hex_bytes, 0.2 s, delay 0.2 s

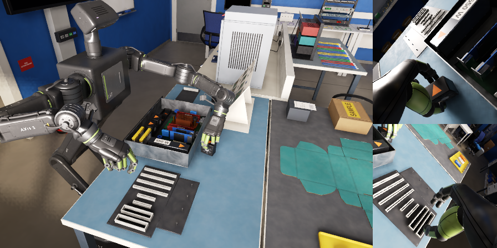R -195 554 568, 1 100 -1, 100 -2 -4, 47, tips 15 16 125, 24 78 126, 7 77 126, -10 40 66, -22 39 59. L 125 688 880, 4 100 6, 52 -7 85, 48, tips 15 -15 125, 24 -78 125, 7 -78 125, -10 -40 66, -22 -39 60. Base. Camera 745, 2 56 83, 100 -3 0

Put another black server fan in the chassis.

80080080080080080082B800800800800800800800800800800800800800800800800800800800800800A7C8007EA80080082780080081E800800800800800800800800800800
